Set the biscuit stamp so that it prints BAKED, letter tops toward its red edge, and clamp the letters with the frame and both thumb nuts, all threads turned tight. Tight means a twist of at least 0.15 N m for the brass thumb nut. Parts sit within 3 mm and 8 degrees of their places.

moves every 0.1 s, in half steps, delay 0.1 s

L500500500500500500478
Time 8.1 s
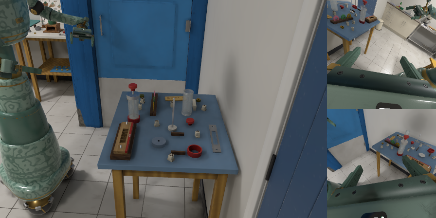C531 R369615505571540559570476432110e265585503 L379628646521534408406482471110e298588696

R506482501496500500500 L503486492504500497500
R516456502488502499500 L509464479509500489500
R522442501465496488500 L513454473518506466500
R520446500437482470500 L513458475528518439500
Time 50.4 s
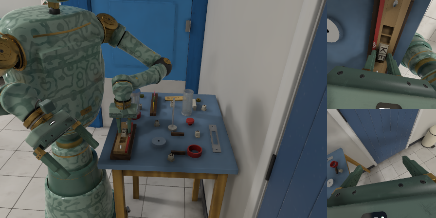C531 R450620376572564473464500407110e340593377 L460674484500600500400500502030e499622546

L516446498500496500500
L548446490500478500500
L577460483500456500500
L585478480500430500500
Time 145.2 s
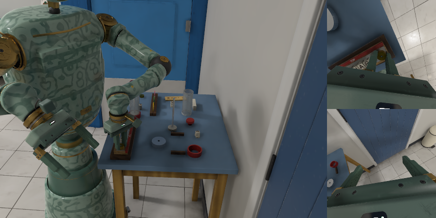C531 R450620376572564473464500407110e340592377 L460673457500600500416500445022e497612519

L500500500500574500500
L498500500500534498500
hold
hold
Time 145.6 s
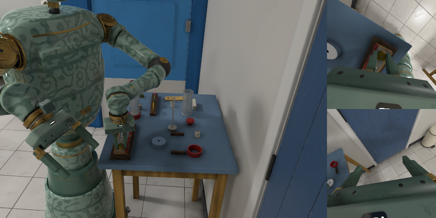C531 R450620376572564473464500407110e340592377 L460673457500600500403500475023e497613519

L500500500500502500517
hold
hold
hold
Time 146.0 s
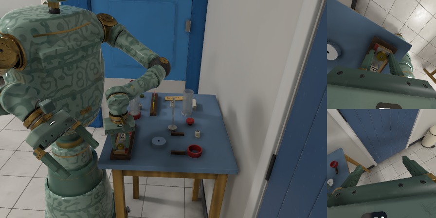C531 R450620376572564473464500407110e340592377 L460673457500600500403500476040e497613519

L500494502
L500478502
L500456500500498500500
L500432500500494500500
L500416500500488500500
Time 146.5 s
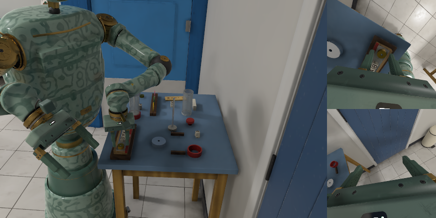C531 R450620376572564473464500407110e340592377 L460669457500600500403500476040e498610519

L500410502500482500500
L500412502500480500500
L500422500502486500500e509442491
L500434500502492500500
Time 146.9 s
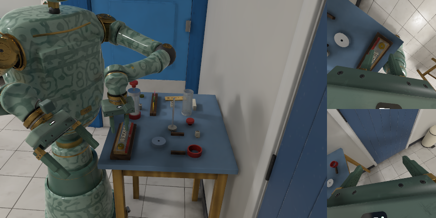C531 R450620376572564473464500407110e340592377 L460651457501600499406500465040e502596517

L498464502
hold
hold
L500500500
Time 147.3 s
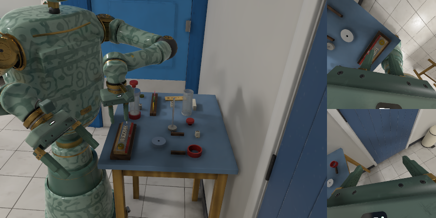C531 R450620376572564473464500407110e340592377 L460642458500600500408500462040e503589516

hold
B496505507
B489513518
B480522531
B473529542
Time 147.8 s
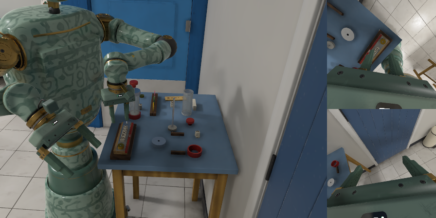C531 R453620379572564475466501406110e343592379 L461642461500600501408501460040e502589521

B468533549
B466535552
B467535551
B470533548
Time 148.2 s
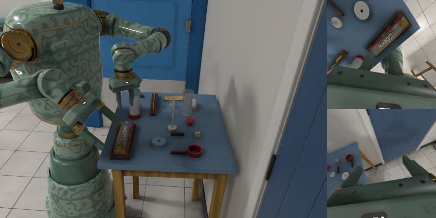C531 R465620407575564484479500402110e356592391 L462642489500600500414500448040e495589553

B475527540
B482519529
B490511516
hold
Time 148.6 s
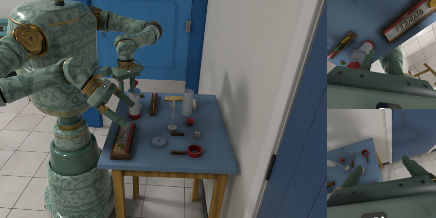C531 R473619433576564493491500400110e367593404 L461642514500600500421500438040e486589581

hold
hold
hold
hold
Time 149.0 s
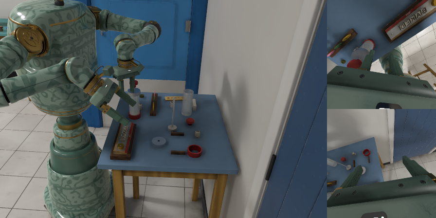C531 R474620434577564494492500400110e368592405 L461642515500600500422500438040e485589583

hold
hold
L479496520
L460492543500498500500
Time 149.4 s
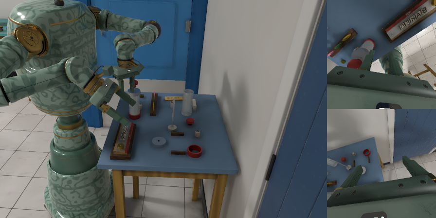C531 R474620434577564494492500400110e368592405 L461642515500600500422500438040e485589583

L449492570500484500500
L449496586500464500500
L463502588500438500500
L480510582500418502500
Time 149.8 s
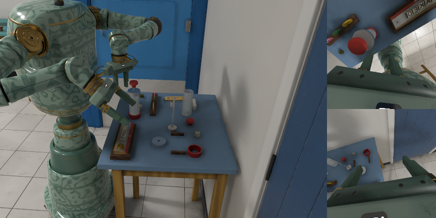C531 R474620434577564494492500400110e368592405 L452641527501600500430501429040e487585590

L495514574500406502500e499488570
L505516571500402500500
L512520568500404500500
L518522567500406500500
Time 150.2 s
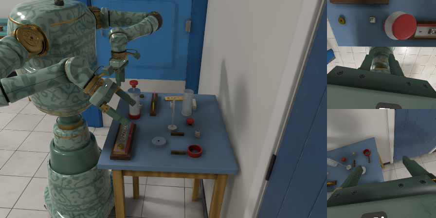C531 R474620434577564494492500400110e368592405 L450644543501600500485500401040e487582605

L524522563500406500500
L529524560502406500500
L531526556502406500500
L534526555500406500500
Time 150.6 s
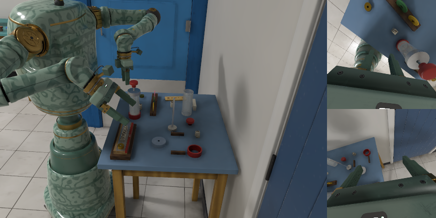C531 R474620434577564494492500400110e368592405 L455649556501600500551500414040e484581621

L534528555500404500500
L534530555500404500500
L534532555500406498500
L534536555500408498500
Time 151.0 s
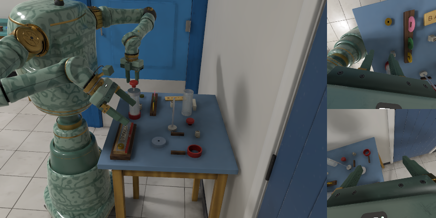C531 R474620434577564494492500400110e368592405 L462655567500600500594500465040e477583636

L535546557500414500500
L535556559500424500500
L532566552500452498500
L525568539500482498500
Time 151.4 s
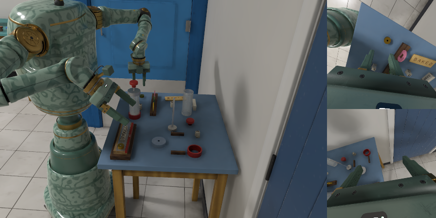C531 R474620434577564494492500400110e368592405 L471666580500600500595500531040e467588649

L515554524
L505534511500500500500
L500516502
hold
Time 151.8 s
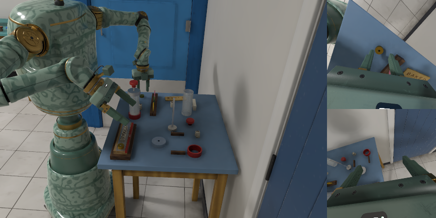C531 R474620434577564494492500400110e368592405 L474676585500600500594500535040e466591650

hold
hold
L494504497
L490510497
L490516499
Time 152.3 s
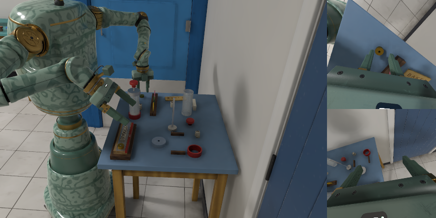C531 R474620434577564494492500400110e368592405 L473677584500600500594500535040e466592649

L494520499
L498520500
L500516500
L500512500
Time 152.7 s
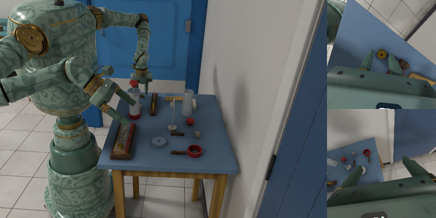C531 R474620434577564494492500400110e368592405 L472681584500600501594500535040e467594648

L498508500
hold
hold
hold
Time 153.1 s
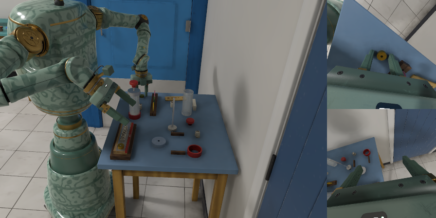C531 R474620434577564494492500400110e368592405 L472683584500600500594500535040e467595648

L502500500500500500460
hold
L500498500
hold
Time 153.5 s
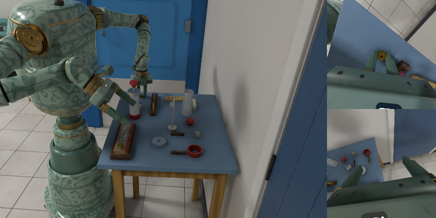C531 R474620434577564494492500400110e368592405 L472682584500600500594500535024e467595648

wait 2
L500484500
L500458496
L502432482500494500500
L506416465500482500500
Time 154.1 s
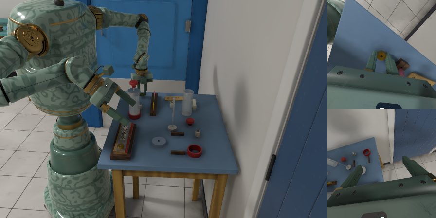C531 R474620434577564494492500400110e368592405 L472679584500600500594500535024e467593649

L511414445500460500500
L515422429500436500500
L518434418500420500500
L519444412500414500500
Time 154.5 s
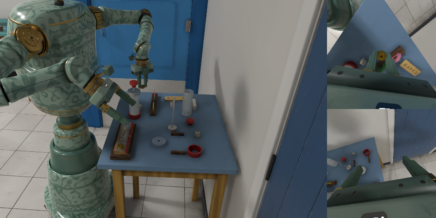C531 R474620434577564494492500400110e368592405 L474662573500600500581500559024e473586642

L520450406498412498500
L520456404498410498500
L520460402498410500500
L518462402498412500500
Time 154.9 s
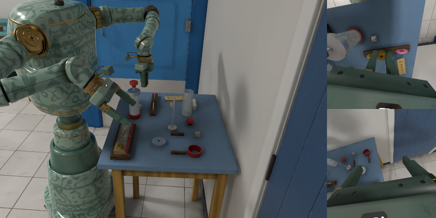C531 R474620434577564494492500400110e368593405 L478651554500600501531499595024e483578623

L515466399498426498500
L511470397498446498500
L505476396498468500500
L495484395498486500500
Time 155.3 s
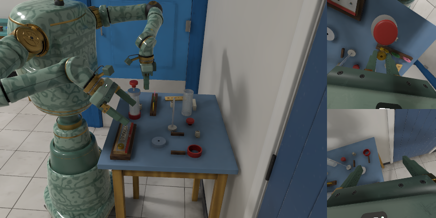C531 R474620434577564494492500400110e368593405 L481644533500600501479499598024e486569602

L480498399
L461514408
L443532424
L431550443
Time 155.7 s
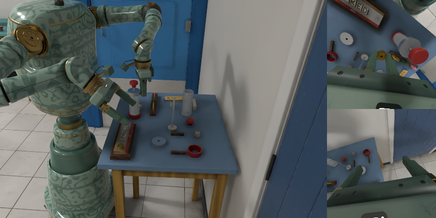C531 R474620434577564494492500400110e368593405 L477643512500600501472499596024e485569581

L429562459
L437566470
L454558478
L475542489
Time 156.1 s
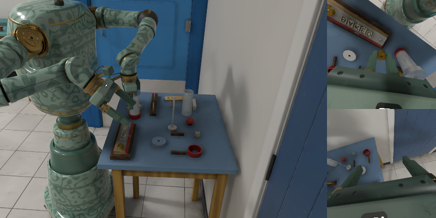C531 R474620434577564494492500400110e368592405 L463655502500600501472499596024e481575567

L490522497
hold
L500502502
hold
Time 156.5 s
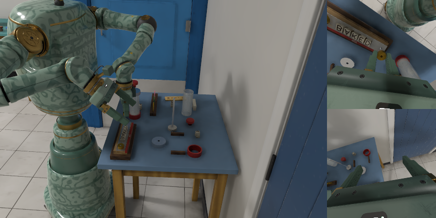C531 R474620434577564494492500400110e368592405 L460661501500600500473500596024e480579565

hold
L502512498
L505526495
L502534496
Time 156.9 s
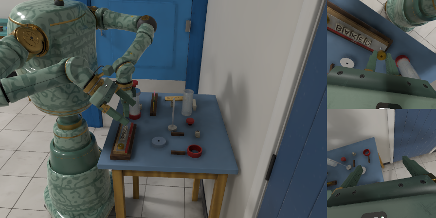C531 R474620434577564494492500400110e368592405 L460662501500600501473500596024e480580565

L502530498
L500522500
L500514502
L500508502
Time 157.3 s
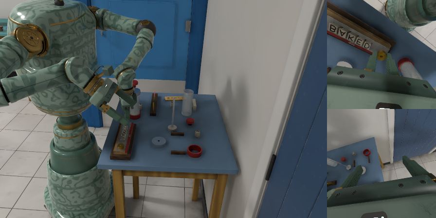C531 R474620434577564494492500400110e368592405 L461669500500600501473499596024e479585563

L500508500
L500506500
L498506500
hold
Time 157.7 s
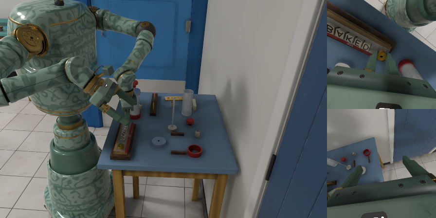C531 R474620434577564494492500400110e368592405 L461670500500600501473499596024e479586563

hold
L500498500
hold
L500500502500504500500
L500502500500520500500
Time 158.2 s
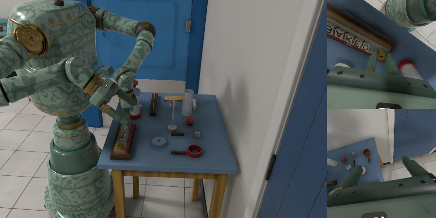C531 R474620434577564494492500400110e368592405 L461671500500600500473500596024e479586563

L500506500500542500500
L498504500500576500500
L498502500500604500500
L498502498502620500500
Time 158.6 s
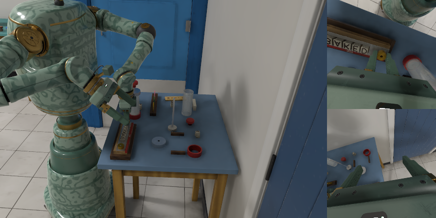C531 R474620434577564494492500400110e368592405 L461672500500600500502500600024e479589564

L498502498502624500500
L498502498502626502500
L498502498502624502500
L498502498502624500500
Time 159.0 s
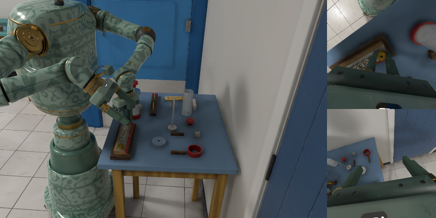C531 R474620434577564494492500400110e368592405 L461672500500600501584499554024e479594566

L496502498500624500500
L496502498500624502500
L496502500502626502500
L496502500502626502500
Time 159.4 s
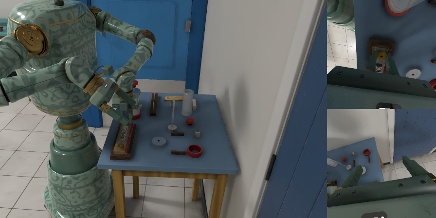C531 R474620434577564494492500400110e368592405 L461672500500600501595500470023e479599567

L496502500500626502500
L496502500500626502500
L498502500502628500500e493528505
L498502500502626500500
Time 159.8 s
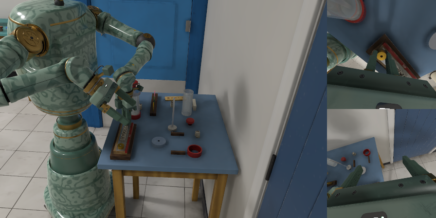C531 R474620434577564494492500400110e368592405 L461672500500600500536500407023e478603569

L498502500502624502500
L498502500502626502500
L498502500502626500500
L498502500500626500500
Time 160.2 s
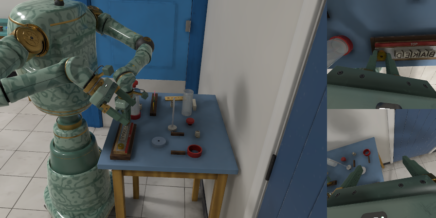C531 R474620434577564494492500400110e368592405 L461672500500600501460501408023e477606570

L498502500502624500500
L498502500502624500500
L498502500502626502500
L498500500502626502500
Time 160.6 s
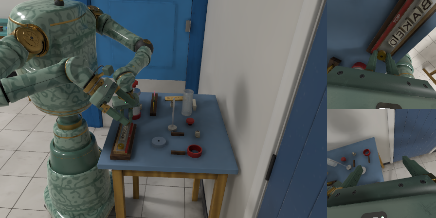C531 R474620434577564494492500400110e368592405 L461672500501600501404501473023e476609570

L500500500502618502500
L498500500500574500500
L498500500500530500500
hold
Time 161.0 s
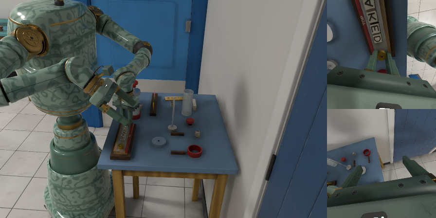C531 R474620434577564494492500400110e368592405 L461672500501600500412500547023e475612571

hold
L498500500500500500511
hold
hold
